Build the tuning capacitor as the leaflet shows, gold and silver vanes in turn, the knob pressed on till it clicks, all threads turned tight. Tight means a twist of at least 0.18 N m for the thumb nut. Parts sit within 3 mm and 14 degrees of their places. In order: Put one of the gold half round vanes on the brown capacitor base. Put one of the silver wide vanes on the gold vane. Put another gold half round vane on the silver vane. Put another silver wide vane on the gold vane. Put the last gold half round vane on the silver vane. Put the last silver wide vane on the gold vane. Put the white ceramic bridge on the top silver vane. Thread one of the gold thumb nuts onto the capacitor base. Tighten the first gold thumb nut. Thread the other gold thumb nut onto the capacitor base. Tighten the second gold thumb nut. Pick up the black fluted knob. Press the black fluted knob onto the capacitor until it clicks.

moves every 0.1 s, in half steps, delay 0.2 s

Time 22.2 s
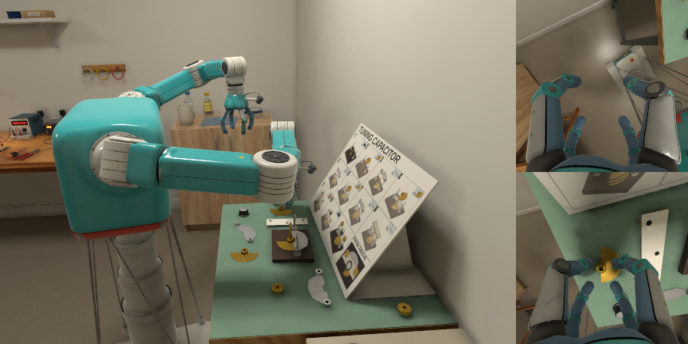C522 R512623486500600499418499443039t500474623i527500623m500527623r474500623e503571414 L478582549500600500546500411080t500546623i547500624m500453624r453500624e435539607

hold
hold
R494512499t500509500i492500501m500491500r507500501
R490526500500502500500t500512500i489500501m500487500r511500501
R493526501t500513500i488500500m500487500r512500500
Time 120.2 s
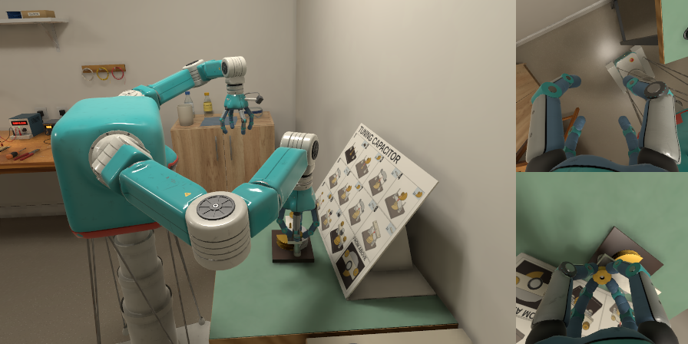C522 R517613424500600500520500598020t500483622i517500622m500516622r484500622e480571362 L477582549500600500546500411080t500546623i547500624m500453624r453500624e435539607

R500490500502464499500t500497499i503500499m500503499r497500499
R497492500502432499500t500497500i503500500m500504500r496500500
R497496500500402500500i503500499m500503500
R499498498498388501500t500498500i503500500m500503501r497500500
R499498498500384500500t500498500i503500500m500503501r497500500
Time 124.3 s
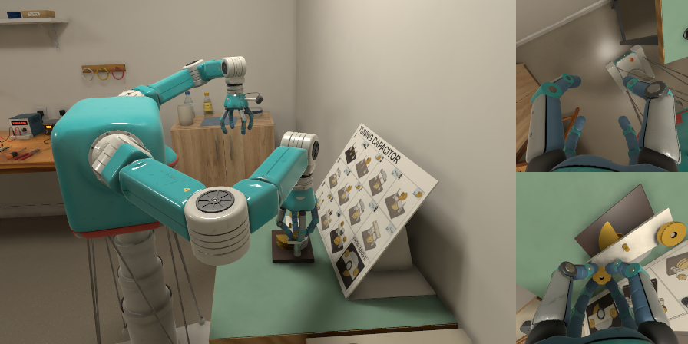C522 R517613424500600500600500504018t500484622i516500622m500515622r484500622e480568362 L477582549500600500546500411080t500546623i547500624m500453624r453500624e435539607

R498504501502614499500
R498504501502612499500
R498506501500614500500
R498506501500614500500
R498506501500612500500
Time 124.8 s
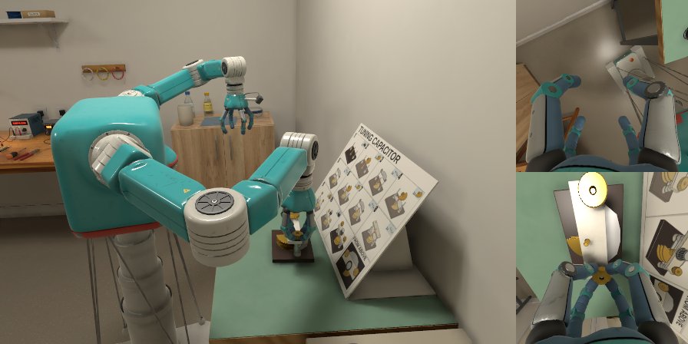C522 R517613424500600500563500422018t500484622i516500622m500515622r484500622e479569362 L477582549500600500546500411080t500546623i547500624m500453624r453500624e435539607

R500508500500612500500
R500508500500614500500
R500506500499614498500
R500506500499612498500
R500506500500614500500
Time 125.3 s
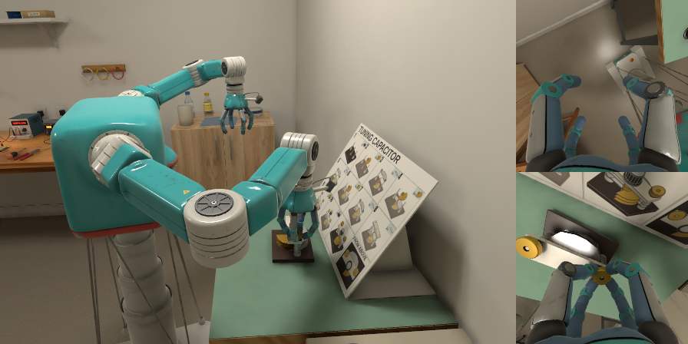C522 R517613424500600500465500406018t500484621i516500622m500516622r484500622e479569362 L477582549500600500546500411080t500546623i547500624m500453624r453500624e435539607

R500506500500614500500
R500506500500610500500
R500506500500588500500
R500506500500566500500
R500506500498556501500
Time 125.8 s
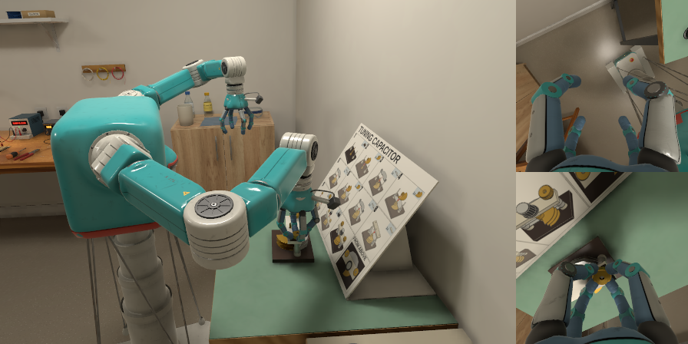C522 R517613424500600501400500492018t500484621i516500622m500516622r484500622e479570362 L477582549500600500546500411080t500546623i547500624m500453624r453500624e435539607

R500506500498552501500
R500506500500540500500
R500506500500526500500
R500506500500520500500
R500506500500520500500
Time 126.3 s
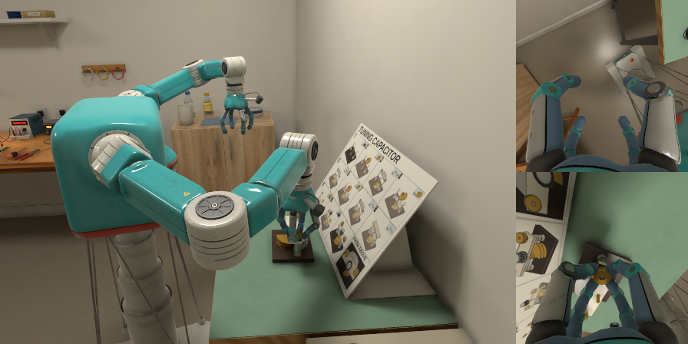C522 R517613424500600500409500541018t500484621i516500622m500516622r484500621e479570362 L477582549500600500546500411080t500546623i547500624m500453624r453500624e435539607

R500498500500496500500
hold
hold
hold
hold
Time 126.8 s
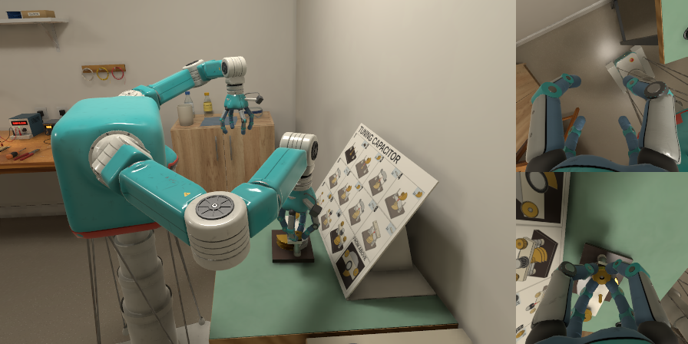C522 R517613424500600500411500545018t500484621i516500622m500516622r484500622e479570362 L477582549500600500546500411080t500546623i547500624m500453624r453500624e435539607

R500498500t500517490i475500484m500475484r525500484
Rt500504498i493500497m500493497r507500497
R500496500t500499500i501500500m500501500r499500500
R500492500t500498500i502500500m500502500r498500500
R498482501500498500500t500497500i502500500m500503500r497500500
R493468511500494500500t500495500i505500500m500506500r494500500
R475454540500478500500t500491501i511500500m500511500r490500501e520472515
R456450570500458500500t500492501i509500501r491500501e535462534
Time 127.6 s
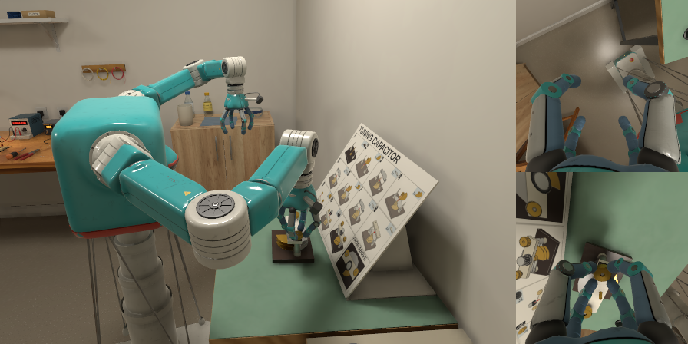C522 R517611424500600500410500544026t500480622i520500622m500519622r481500622e480570362 L478582549500600500546500411080t500546623i547500624m500453624r453500624e435539607

R442464594500442500500m500506501e545472551
R435484608501434502500t500497500e552482566
R430502611500432503500r498500500e556496581
R433514612500432500500t500499500i501500500e555498595
R433542612500432500500e549518601
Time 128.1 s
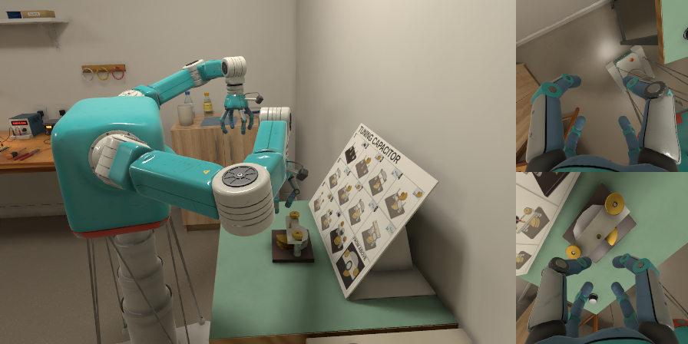C522 R504603446500600500400500499045t500471623i529500623m500529623r472500623e489563373 L477582549500600500546500411080t500546623i547500624m500453624r453500624e435539607

R432566610500432500500e541542610
R438574602501436502500e529554610
R446566589501444502500
R463544560500464500500
R479522532502482499500
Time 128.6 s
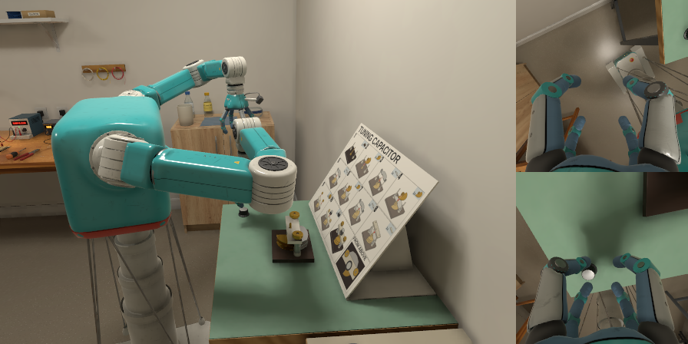C522 R486617475499600500419499441045t500470623i529500623m500529623r470500623e501570402 L478582549500600500546500411080t500546623i547500624m500453624r453500624e435539607

hold
R496500501500498500500
R499498498500500500500
hold
hold
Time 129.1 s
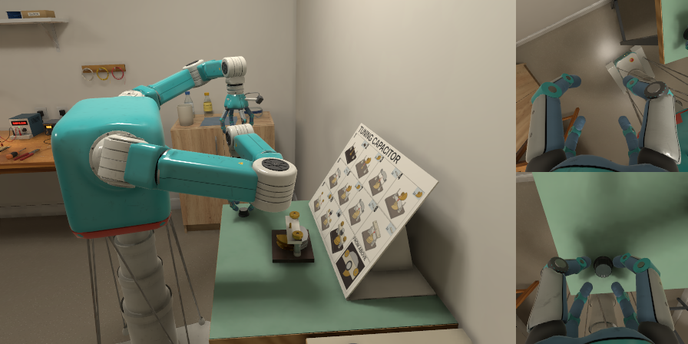C522 R482622482500600500428500431045t500470623i529500623m500529623r470500623e502574412 L478582549500600500546500411080t500546623i547500624m500453624r453500624e435539607

hold
R496508498t500507500i491500500m500491500r508500500
R495520497t500511500i488500500m500487500r512500500
R498520497t500511500i487500500m500487500r512500500
R499512498t500511500i487500499m500488499r512500499
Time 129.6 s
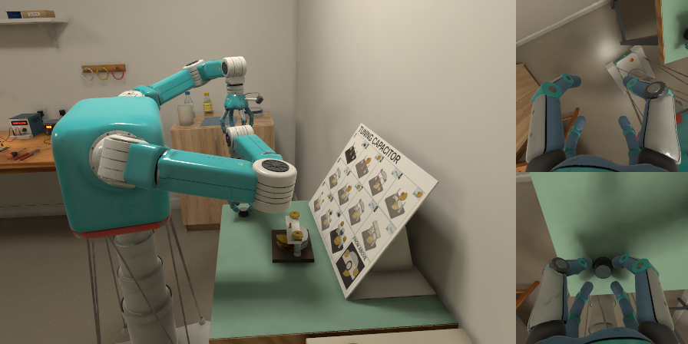C522 R481624481500600500428500431038t500474623i526500624m500526624r474500623e502575411 L478582549500600500546500411080t500546623i547500624m500453624r453500624e435539607

R499504498i494500499m500493499r506500499
Rt500504497i491500495m500490495r508500496
Rt500514491i477500486m500476485r522500487
Rt500523484i466500475m500466474r533500476
Rt500525483i465500473m500465472r534500474
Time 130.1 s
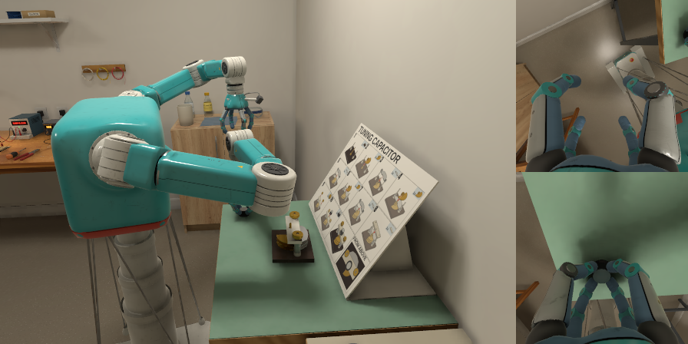C522 R481626481500600500428500431022t500482624i518500624m500518624r482500624e502577411 L477582549500600500546500411080t500546623i547500624m500453624r453500624e435539607

Rt500524484m500465473
Ri466500474r533500475
R500492497
R504482489
R520468464
R538458432
